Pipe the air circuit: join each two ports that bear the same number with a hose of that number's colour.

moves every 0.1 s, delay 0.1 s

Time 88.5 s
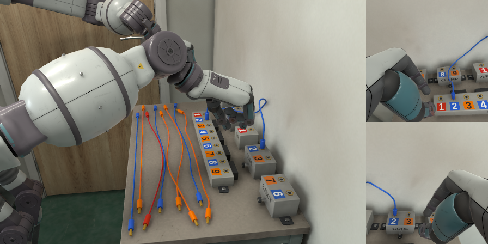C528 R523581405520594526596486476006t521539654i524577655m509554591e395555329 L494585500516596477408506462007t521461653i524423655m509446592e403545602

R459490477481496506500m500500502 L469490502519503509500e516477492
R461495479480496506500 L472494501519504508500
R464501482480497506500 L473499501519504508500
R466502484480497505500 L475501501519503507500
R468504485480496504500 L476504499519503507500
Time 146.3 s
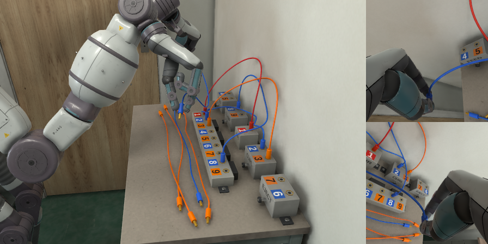C528 R498575423493594468597499476000t520545653i524572656m509556578e405605414 L498575526480594528423502437000t520456653i524429656m509444578e423493583

R513497518518502497500 L525497508485493488500t502483494i503517494e490508519
R514500519518501496500 L526499507486494488500t502482494i503518494e490514519
R515502518519501496500e499500521 L527501507486495487500e489519519
R515506520519501496500e498501507 L528505507486496486500t502483495
R516508521519501496500e497502493 L530507508485497486500
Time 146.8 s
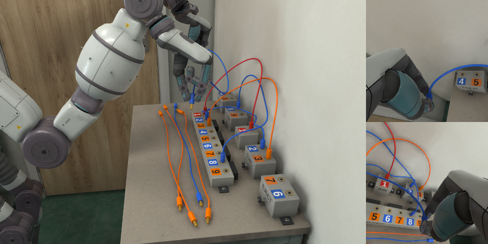C528 R505575434498600500596502473000t520544653i524572656m509556578e406605426 L512575528497600502431499428000t520455653i525429656m509444578e418501592

R516514524519500496500t502510497i502490497e493505487 L532512507485499486500
R518519526520500496500t502512496i502488496e490507485 L534517508486500486500
R518527529520500496500t502514496i502487496e485509480 L535524508486501486500
R518536531518500496500t502515495i502485495e482511472 L535531508487501486500
R515544530515499497500t502516495i503483495e480510465 L531538506489501488500
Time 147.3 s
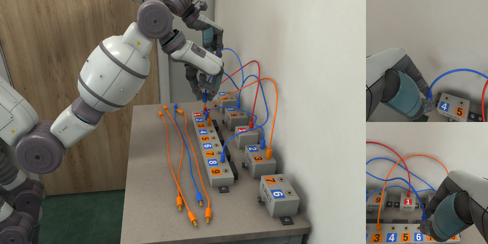C528 R514584449504595532596505474000t520545653i524572656m509556578e401608417 L530582531519595477431497427000t520455653i525429656m509444578e414513597

R512549527512499497500i503483494e480509466 L525542505491500491500
R508546522509500498500e480509482 L517539503494500494500
R503542517e482509491 L510535501
R500531513e487506494 L504526500
R499522507e491504494 L501518500t503484495i502517494
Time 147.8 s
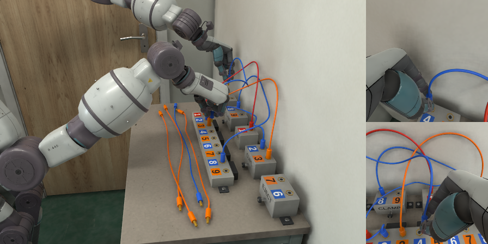C528 R519605461506589546597506475000t520545653i524572656m509556578e394611408 L541600532529590467431496428000t520455653i525429656m509444578e414525595

R499511503500500499500t502515495i502485495 L500509500t502488497i501513496
R499506501t502510497i502489497 Lt502492497i501509497
Rt502508498i501492498 L499501500t502491497
L499501500
R500500500
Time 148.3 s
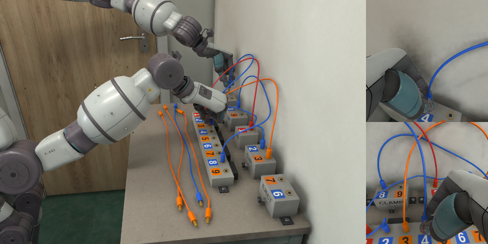C528 R519609462507589546597505475000t520545653i524572656m509556578e392612407 L541603532529590467431496428000t520456653i524428656m509444578e414526594

hold
hold
hold
hold
hold
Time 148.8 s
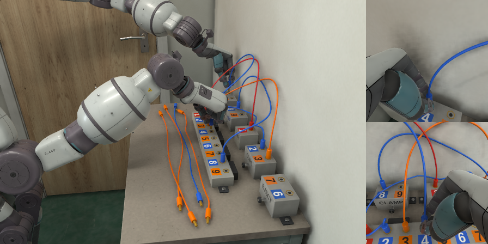C528 R519609462507589546597505475000t520545653i524572656m509556578e392612407 L540603532529590467431496428000t520456653i524428656m509444578e414527594

hold
hold
hold
hold
hold
R500503500501500497500 L500503499501500497500
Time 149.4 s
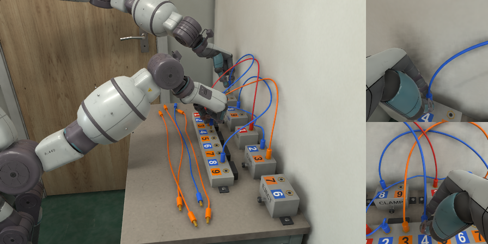C528 R519609462507589546597505475000t520545653i524572656m509556578e392612407 L540603532529590467431496428000t520456653i524428656m509444578e414527594

R499507500501500495500 L500506499501500495500
R498509499500500496500t501509497 L499508499t502490497i502510497
R499506500t501508497 L500506500
R500505500 L500505500
R500507500 L500508500
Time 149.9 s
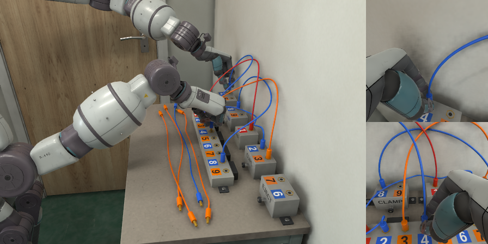C528 R519612462512588546597500475000t520545653i524572656m509556578e388614407 L541606532533589468430500428000t520456653i525428656m509444578e414529594

R500506500 L500505500
Rt502509498 L500504500t501490497
R500505500t502510497i502489496 L500505500t501488497i501512497
R501506500t502512497i502487496 L500506500500500500500t501487496i502514496
R501507501t502513496i502486495 L500507500t501486496i502515495
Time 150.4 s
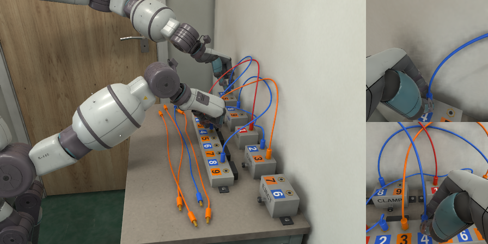C528 R519613462512588546597500475000t520545653i524572656m509556578e388614407 L540607532534588468430500428000t521455653i524428656m509444578e414530594

R500508501t501515495i502485495 L500509500t501484495i502517494
Rt502516495i503483495 Lt502483495i503518494
hold
hold
Lt501483495
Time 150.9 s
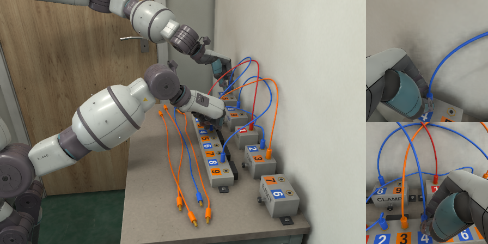C528 R519614462512588546597500475000t520545653i525572656m509556578e387614407 L540608532534588468430500428000t521455653i525428656m509444578e413531594

R501505501
Rt503523491i504477490m500499501 L501505499t502476491i503525490m500500501
R501506501500500502500t503527489i504473488 L501506500500500500500t503472489i504529488
R501508501t504527489 L501508500
R502509501500500502500 L500511500499500500500t503472489
